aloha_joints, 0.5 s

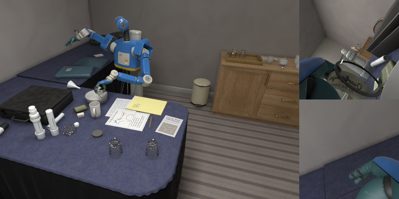R joints -52 99 78 131 -118 104 -20, 426 -491 1207, 79 -17 -59, -34 -92 -18, 96, tips 15 -12 123, 21 106 124, 4 106 125. L joints 34 37 -34 108 -5 -63 41, 684 153 950, 59 16 -79, -80 21 -56, 62, tips 16 -9 124, 21 -84 125, 4 -87 125. Torso joints 580. Base. Camera 1810 1312 1821, -74 -43 -51, -51 86 2
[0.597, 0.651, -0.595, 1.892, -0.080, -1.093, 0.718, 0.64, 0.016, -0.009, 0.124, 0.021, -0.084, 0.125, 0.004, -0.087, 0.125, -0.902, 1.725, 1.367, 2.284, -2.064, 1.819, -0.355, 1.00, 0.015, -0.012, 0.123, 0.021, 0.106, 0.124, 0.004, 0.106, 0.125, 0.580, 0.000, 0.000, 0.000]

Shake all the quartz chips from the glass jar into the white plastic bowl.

[0.702, 0.700, -0.736, 1.870, -0.072, -1.123, 0.532, 0.49, 0.018, -0.042, 0.118, 0.020, -0.065, 0.123, 0.004, -0.076, 0.124, -0.902, 1.723, 1.367, 2.286, -2.065, 1.819, -0.354, 1.00, 0.015, -0.012, 0.123, 0.021, 0.106, 0.124, 0.004, 0.106, 0.125, 0.581, 0.000, 0.000, 0.000]
